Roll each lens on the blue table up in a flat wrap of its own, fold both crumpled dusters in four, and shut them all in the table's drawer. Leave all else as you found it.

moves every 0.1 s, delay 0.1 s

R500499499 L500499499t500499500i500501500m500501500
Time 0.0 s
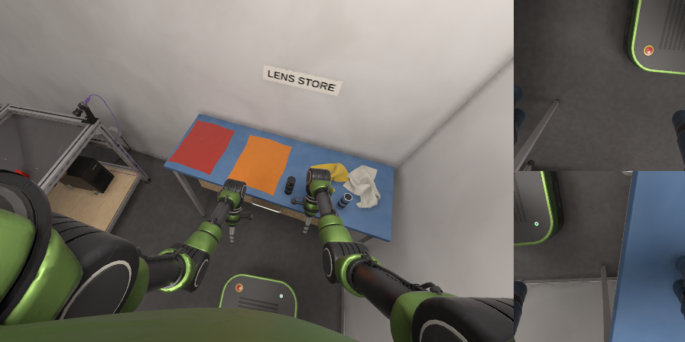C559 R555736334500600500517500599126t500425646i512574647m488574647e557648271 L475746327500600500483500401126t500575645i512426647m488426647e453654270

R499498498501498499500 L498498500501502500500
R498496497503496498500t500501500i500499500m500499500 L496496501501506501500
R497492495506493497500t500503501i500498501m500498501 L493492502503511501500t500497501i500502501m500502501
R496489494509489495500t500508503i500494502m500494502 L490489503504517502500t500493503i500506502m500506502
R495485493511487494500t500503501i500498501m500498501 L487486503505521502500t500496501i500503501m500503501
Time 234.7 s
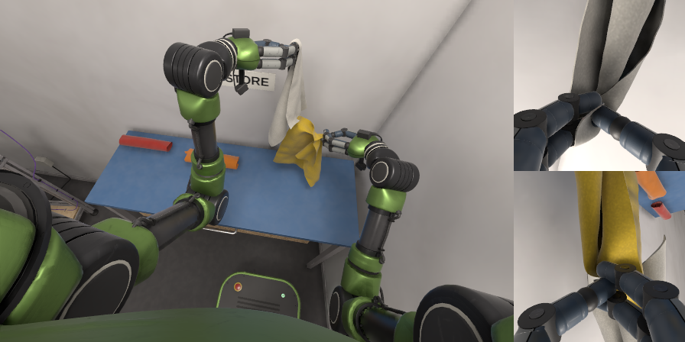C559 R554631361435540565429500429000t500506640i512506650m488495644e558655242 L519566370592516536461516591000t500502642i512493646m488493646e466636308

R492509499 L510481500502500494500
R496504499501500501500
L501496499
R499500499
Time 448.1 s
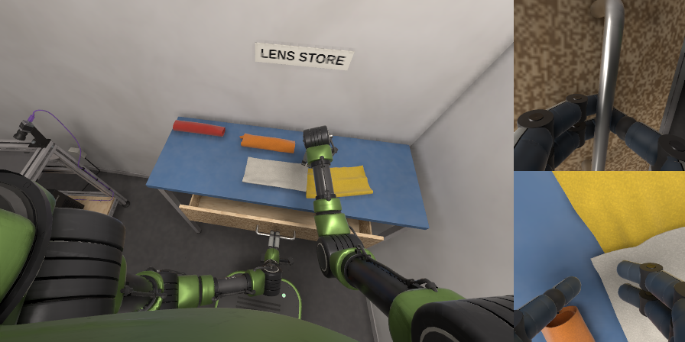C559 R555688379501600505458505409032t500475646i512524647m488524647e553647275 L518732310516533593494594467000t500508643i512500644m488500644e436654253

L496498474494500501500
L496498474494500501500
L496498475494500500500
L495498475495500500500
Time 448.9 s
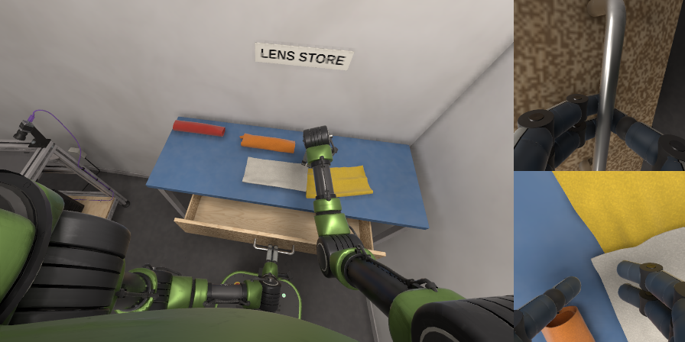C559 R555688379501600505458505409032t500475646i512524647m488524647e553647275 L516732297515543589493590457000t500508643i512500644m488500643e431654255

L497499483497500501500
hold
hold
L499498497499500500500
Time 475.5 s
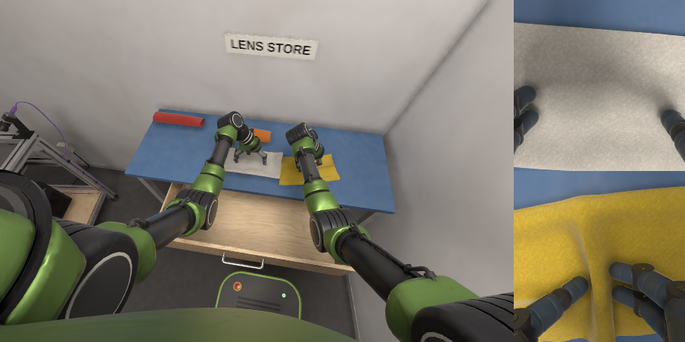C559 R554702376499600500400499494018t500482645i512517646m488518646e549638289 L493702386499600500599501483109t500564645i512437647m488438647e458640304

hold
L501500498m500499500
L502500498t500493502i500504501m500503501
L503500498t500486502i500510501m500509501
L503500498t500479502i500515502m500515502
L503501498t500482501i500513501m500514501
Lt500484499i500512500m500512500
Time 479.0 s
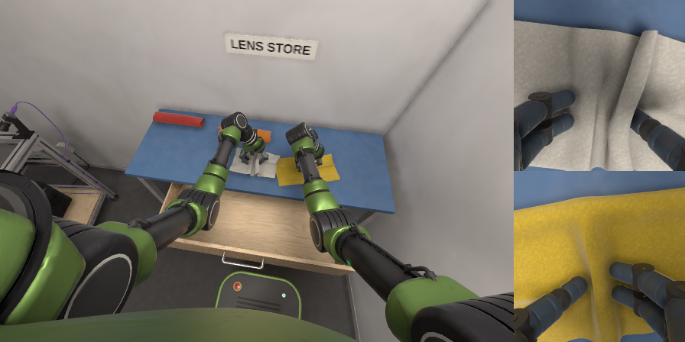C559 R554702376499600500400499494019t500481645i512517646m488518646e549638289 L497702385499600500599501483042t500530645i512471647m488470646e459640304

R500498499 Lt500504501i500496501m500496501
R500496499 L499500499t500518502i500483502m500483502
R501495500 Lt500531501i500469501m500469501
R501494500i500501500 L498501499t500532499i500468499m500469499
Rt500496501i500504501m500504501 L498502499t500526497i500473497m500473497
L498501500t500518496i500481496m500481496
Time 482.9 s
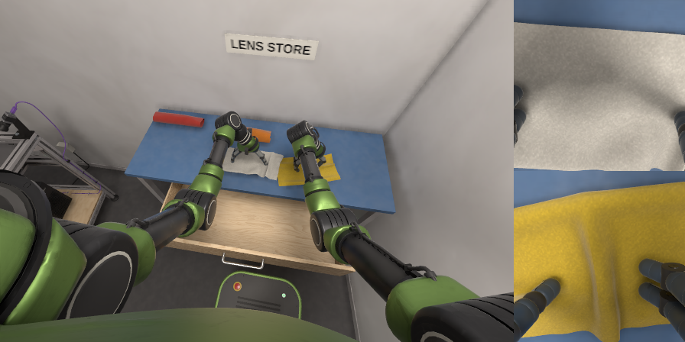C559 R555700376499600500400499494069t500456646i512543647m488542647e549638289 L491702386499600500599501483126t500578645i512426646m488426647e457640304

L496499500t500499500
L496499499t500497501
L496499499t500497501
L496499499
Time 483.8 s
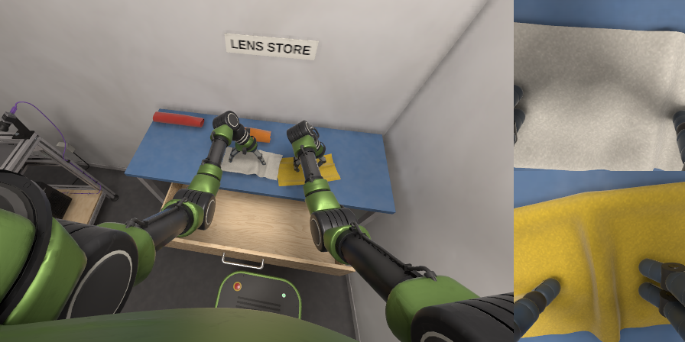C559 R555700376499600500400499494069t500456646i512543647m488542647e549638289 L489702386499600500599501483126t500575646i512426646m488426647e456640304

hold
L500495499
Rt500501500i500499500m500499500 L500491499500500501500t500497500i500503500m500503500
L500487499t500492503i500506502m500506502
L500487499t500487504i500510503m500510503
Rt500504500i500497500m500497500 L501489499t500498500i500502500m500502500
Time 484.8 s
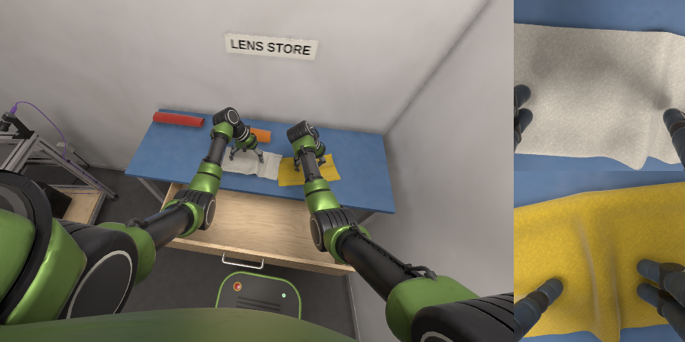C559 R555700376499600500400499494065t500459646i512541647m488541647e549638289 L489698386499600500599501483117t500567648i512433648m488433648e457640304

Rt500501500m500499500 Lt500501498i500502499m500501499
L502499499t500497499i500503499m500503499
L502499498t500496500i500504500m500504500
Rt500504500i500497500m500497500 L502499498t500496500i500504500m500504500
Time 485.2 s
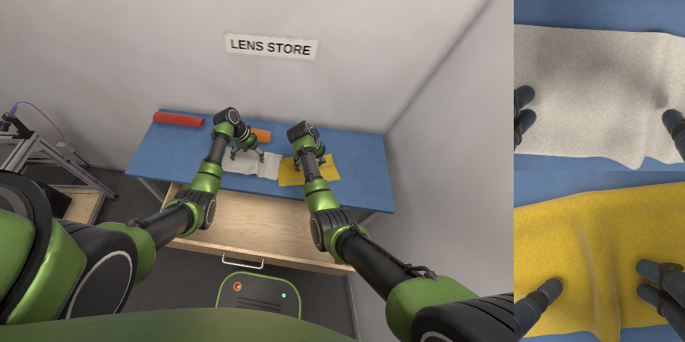C559 R555700376499600500400499494064t500459646i512540647m488540647e549638289 L490698387499600500599501483111t500565646i512437647m488436647e457640304

Rt500501500i500499500m500499500 L502499498t500495500i500505500m500504500
Rt500504499i500497499m500497499 L502499498m500504500
Rt500499500i500499500m500499500 L503499499t500495500i500504500m500508500
Rt500499500 Lt500495500i500505500m500504500
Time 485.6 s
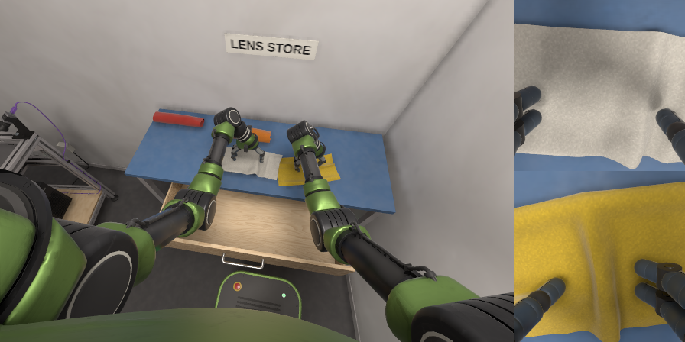C559 R555700376499600500400499494060t500461646i512538647m488538647e549638289 L490698386499600500599501483100t500559646i512442647m488441647e457640304

Rt500499500 L502499499t500495500i500509500m500504500
L502499498t500495500i500505500m500504500
Rt500501500i500499500m500499500 L502500498t500495500i500505500m500509500
L502500498t500495500i500505500m500505500
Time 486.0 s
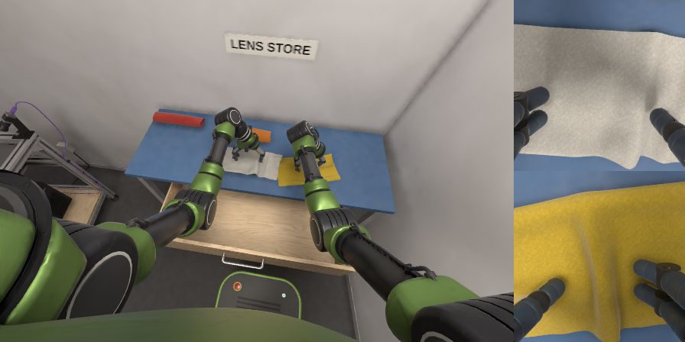C559 R555700376499600500400499494060t500461645i512538647m488538647e549638289 L491698386499600500599501483088t500554646i512449647m488447647e457640304

L502499499t500495500m500505500
Rt500501500 L502499499t500495500i500505500m500505500
L502499499t500495500i500505500
Rt500504500i500497500m500497500 L502499498t500495500i500505500m500505500
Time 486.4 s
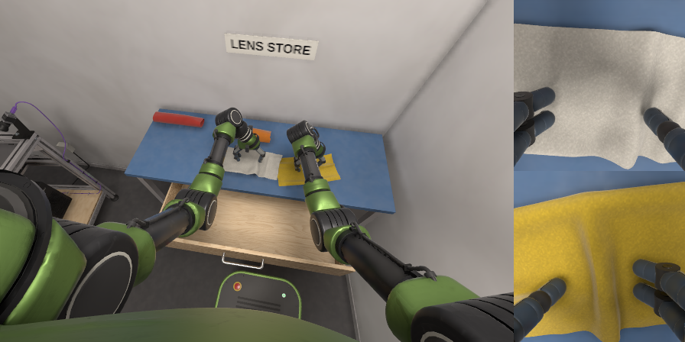C559 R555700376499600500400499494058t500462645i512537647m488537647e549638289 L492698386499600500599501483077t500548646i512454647m488454647e458640304

Rt500501500i500499500m500499500 L502499498t500495500i500505500m500505500
Rt500504500i500497500m500497500 L502499498t500495500i500505500m500505500
Rt500499500i500499500m500499500 L502499499t500495500i500505500m500505500
Rt500499500 L502499499t500495500i500505500m500505500
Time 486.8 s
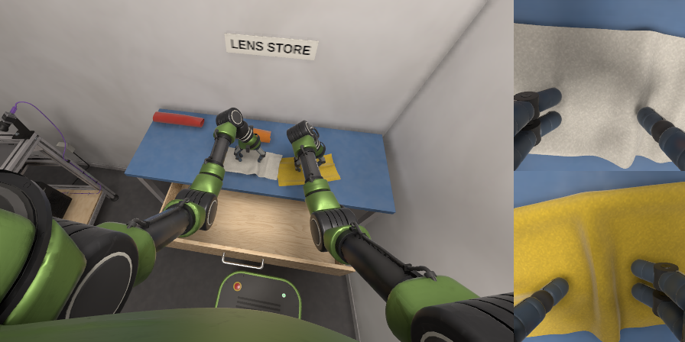C559 R555700376499600500400499494054t500464645i512536647m488536647e549638289 L492698386499600500599501483065t500542646i512460647m488460647e458640304

Rt500499500 L502499499t500495500i500505500m500505500
L502499498t500495500i500505500m500505500
Rt500501500i500499500m500499500 L502499498t500495500i500505500m500505500
Rt500504499i500496499m500497499 L502499498t500498500i500501500m500501500
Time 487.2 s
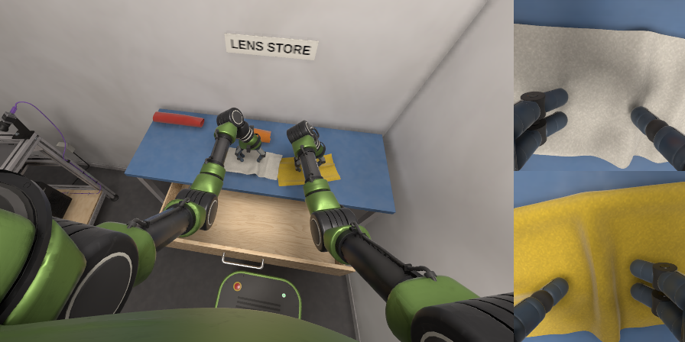C559 R555700376499600500400499494054t500464645i512535647m488535647e549638289 L493698386499600500599501483054t500536646i512465647m488465647e458640304

Rt500501500i500499500m500499500 L502499499t500494499i500504499m500505499
Lt500497500i500503500m500503500
Lt500493499i500505499m500505499
Lt500500501i500501500m500501500
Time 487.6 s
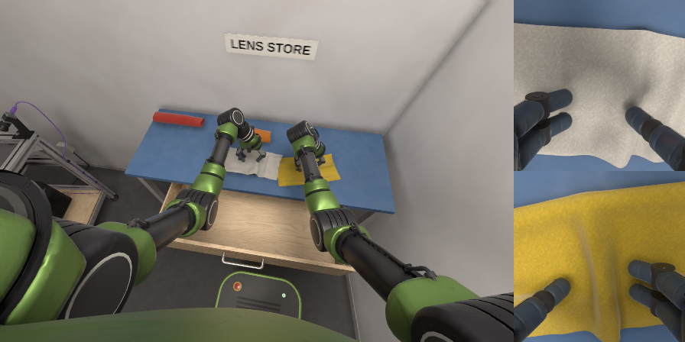C559 R555700376499600500400499494051t500465645i512534647m488534647e549638289 L494698386499600500599501483044t500531645i512469646m488469646e458640304

Lt500501500
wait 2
L500500499
L500501499
R500500499 L500503499
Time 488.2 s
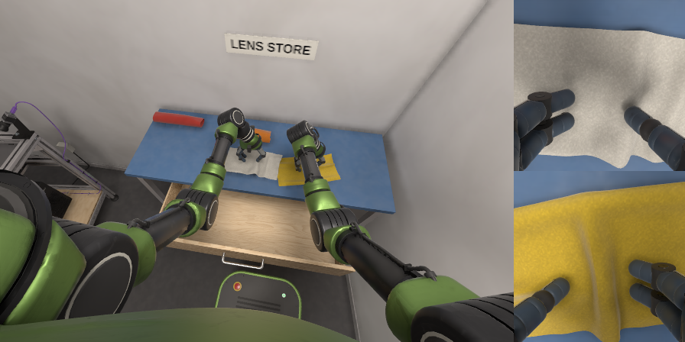C559 R555700376499600500400499494052t500465645i512534647m488534647e549638289 L494698386499600500599501483043t500531645i512470646m488471646e458640304

L500504499
L500505498
R500501499 L500505498
L500505498
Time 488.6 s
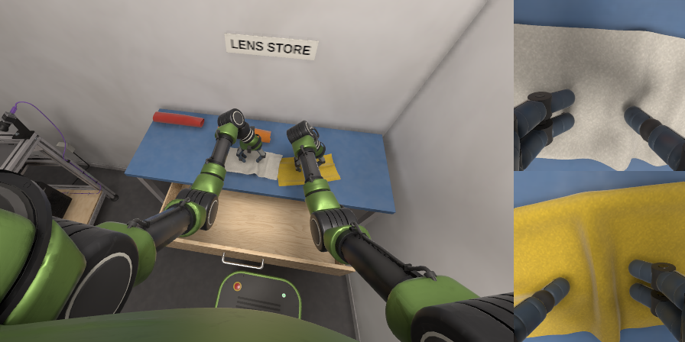C559 R555701376499600500400499494052t500465645i512534647m488534647e549638289 L494699386499600500599501483043t500531645i512470646m488471646e458640304

R501502499 L501505499
R501503499 L501505499
R501504499 L500505499
R500504499 L500504499
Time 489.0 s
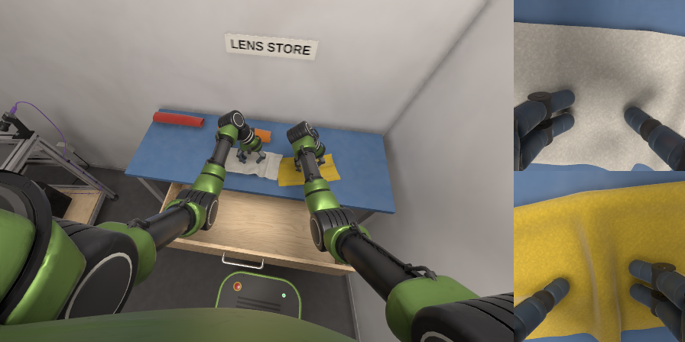C559 R555701376499600500400499494052t500465645i512534647m488534647e549638289 L494701386499600500599501483043t500531645i512470646m488471646e458640304

hold
hold
hold
hold
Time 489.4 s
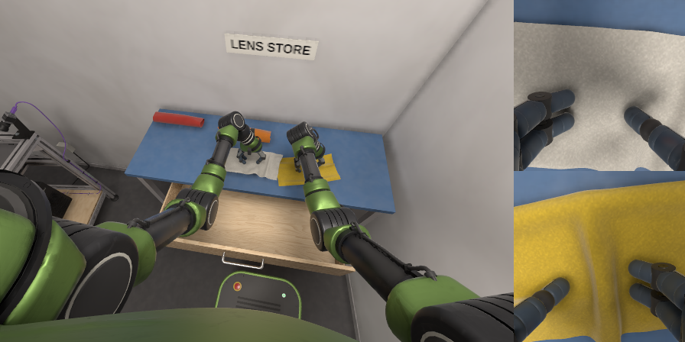C559 R555702376499600500400499494051t500465645i512534647m488534647e549638290 L494702386499600500599501483043t500531645i512470646m488471646e458640304

R499501499t500503500i500498500m500498500 L501500499t500498500i500502500m500502500
R498501499t500507499i500495499m500494499 L502500499t500494499i500504500m500505500
R497501499t500515497i500489498m500489498 L503500499t500486497i500510498m500510498
R496501498t500520494i500484496m500484496 L503500499t500480494i500515496m500515496
R496501498t500518495i500484497m500485497 L503500498t500483494i500514496m500514496
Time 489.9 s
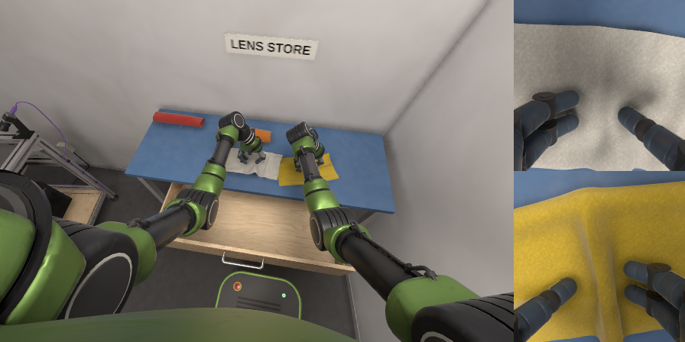C559 R555702376499600500400499494035t500475644i512527645m488527645e549638290 L494702386499600500599501483028t500522643i512476645m488477645e459640304

R496500498t500513496i500487497m500487497 L503499498t500488496i500512497m500512497
R496499498t500508499i500491499m500491499 L503499498t500492499i500508499m500508499
R496499498i500494500 L503499498i500507499m500507499
R496499499t500501502i500497501m500497501 L503499498t500494499i500506499m500506499
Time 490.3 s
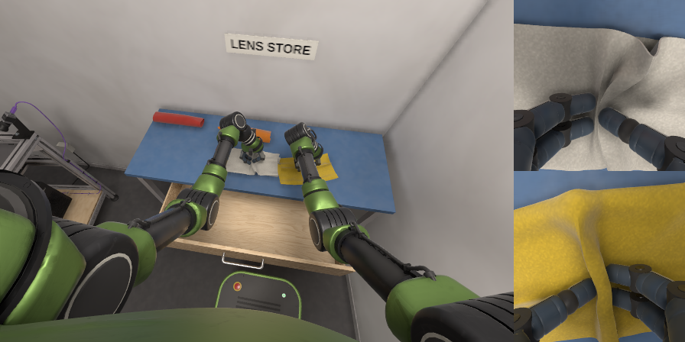C559 R553703376499600500400499494004t500491640i512512642m488512643e548638289 L495702385499600500599501483001t500508640i512489643m488489643e459640304

R496499499 L503499499t500493498i500507499m500507499
R496499499m500499501 L503499499i500508498m500508498
R496499499t500502500i500498500m500498500 L503499499t500492497i500509498
R496499499t500505498i500495499m500496499 L503499498t500491496i500509497m500509497
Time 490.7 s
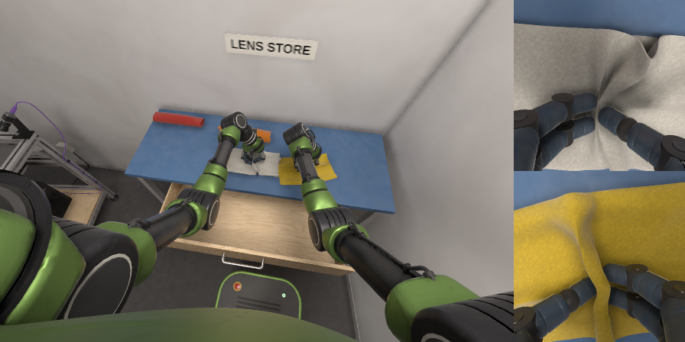C559 R552703376499600500400499494003t500490642i512511644m488511644e548638289 L496702385499600500599501483000t500508641i512490644m488491644e459640304

R496499499t500507498i500493499m500494499 L503499498i500509497
R496500499t500510496i500491497m500492497 L503499498t500490496
R496500499i500491497m500492497 L503500498i500510496
R496500499t500510496i500490497m500491497 L503500499m500509496
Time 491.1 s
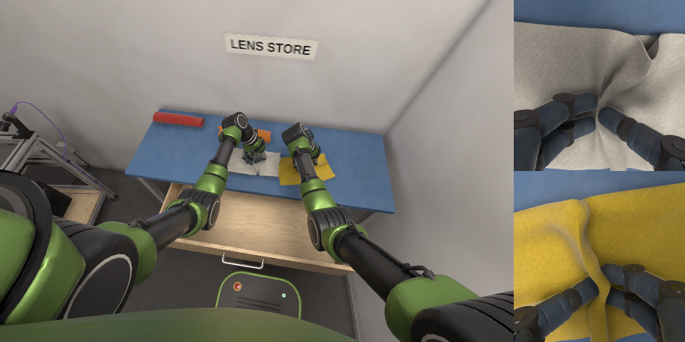C559 R551703376499600500400499494000t500492641i512509644m488509644e547637290 L497702385499600500599501483000t500508642i512490645m488491644e460640304

R496500498 L503500499t500489495m500510496
R496500498
R496500498t500511495i500490496m500491497
Rt500512495
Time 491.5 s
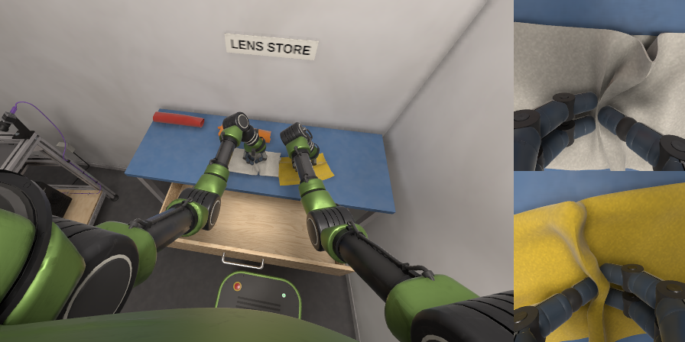C559 R550703376499600500400499494000t500492642i512508645m488508644e547637290 L498702385498600500599501483000t500507642i512490645m488491645e460640304

R497500499
hold
Ri500489495m500491496
hold
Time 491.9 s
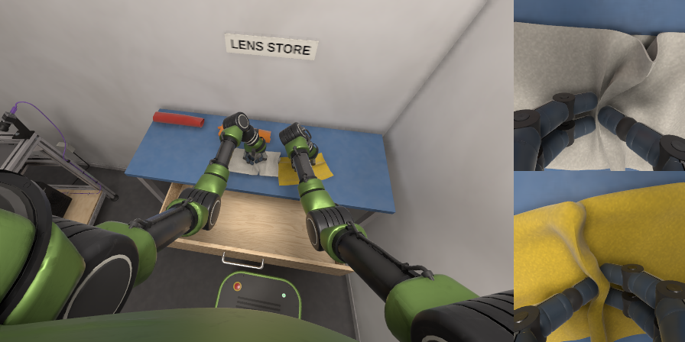C559 R549702376499600500400499494000t500492642i512508645m488508644e546637290 L498702385498600500599501483000t500507642i512490645m488491645e460640304

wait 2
R500499499t500511495i500491496m500492497
R501497499t500503499i500497499m500498499
R502496499t500494502i500505501m500506501
R503495499t500490503i500508502m500509502
R504496499t500487503i500511501m500512502
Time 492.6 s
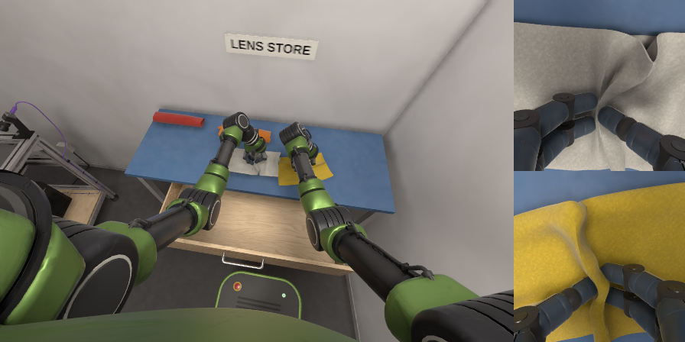C559 R549702376499600500400499494003t500490643i512511646m488510645e546637290 L498702385498600500599501483000t500507642i512490645m488491645e460640304

R505497499t500492502i500507501m500507502
R505498499t500494500i500506500m500506500
R505499499t500496500i500504500m500504500
R505499499t500495500i500505500m500505500
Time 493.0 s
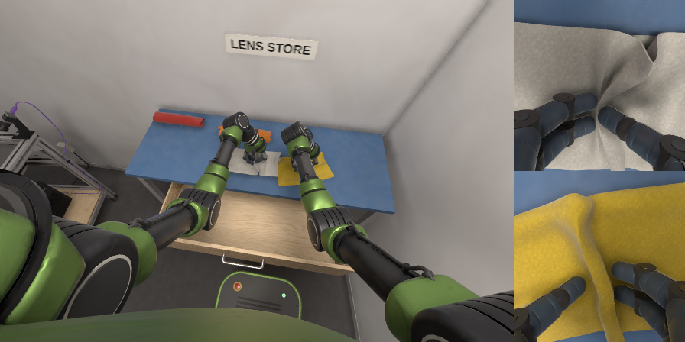C559 R550701376499600500400499494023t500479645i512520647m488520647e547638289 L498702385498600500599501483000t500507642i512490645m488491645e460640304

R505499499
R505499499t500495500i500505500m500505500
R505499500
R506500500t500495500i500506500m500506500
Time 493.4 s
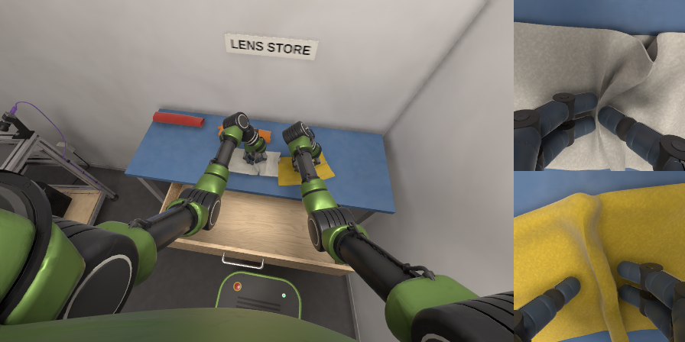C559 R552701376499600500400499494034t500474646i512525647m488525647e548638289 L498702385498600500599501483000t500507642i512490645m488491645e460640304

R506500500i500504500m500504500
R505499499t500496500i500504500m500504500
R505499499
hold
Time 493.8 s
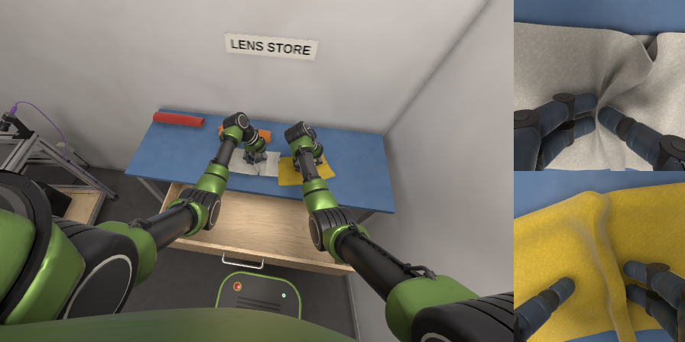C559 R553701376499600500400499494043t500469646i512530647m488530647e548638289 L498702385498600500599501483000t500507642i512490645m488491645e460640304

Ri500501500
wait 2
R501499499t500498500i500502500m500502500
R502499499t500496500i500504500m500504500
R503499499m500504500
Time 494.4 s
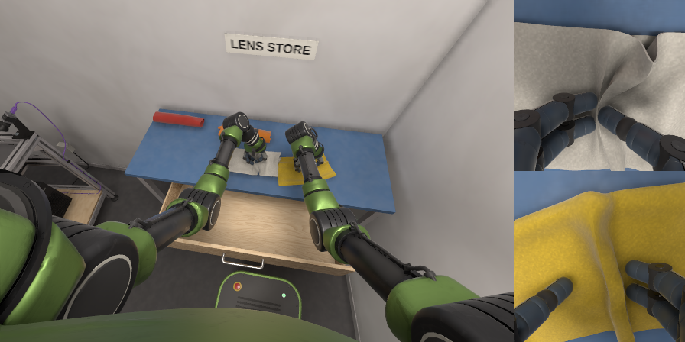C559 R554701376499600500400499494047t500467646i512531647m488531647e549638289 L498702385498600500599501483000t500507642i512490645m488491645e460640304

R503499499
hold
hold
hold
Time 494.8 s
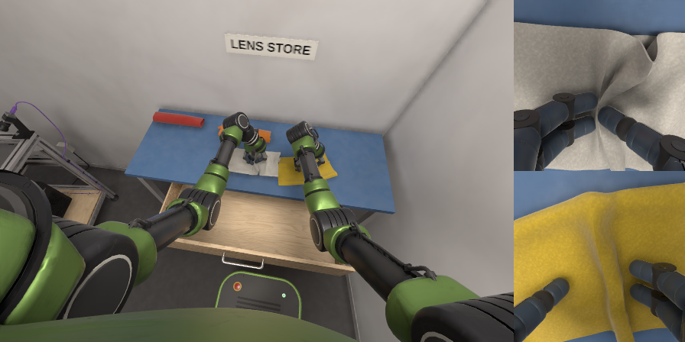C559 R555701376499600500400499494053t500464646i512534647m488534647e549638289 L498702385498600500599501483000t500507642i512490645m488491645e460640304

R500501499
R500502499
R500504499
hold
R501502499
